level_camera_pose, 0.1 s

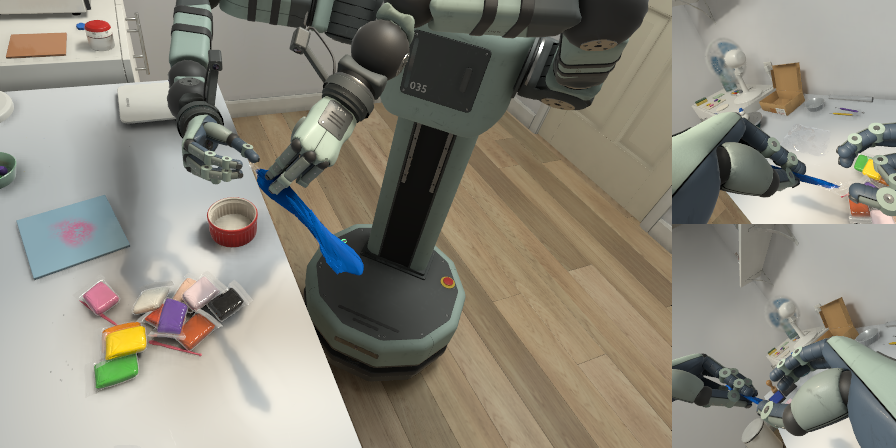R -79 357 457, 87 -1 -49, -49 -9 -87, 20, tips 13 23 104, 19 56 105, 6 56 105, -8 33 56. L -35 350 423, -55 83 -10, 9 18 98, 0, tips 5 -34 104, 18 -34 102, 7 -47 108, -8 -36 47. Camera 623, 8 70 71, 99 -11 0
R480589364587499451451491413020t500500500i500500500m500500500r500500500 L491588356445583490509518598000t500500500i500500500m500500500r500500500

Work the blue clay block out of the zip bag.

R482588363588499453454480414020 L493586355451587494503508600000t510473488i497507496m497518490r500501501
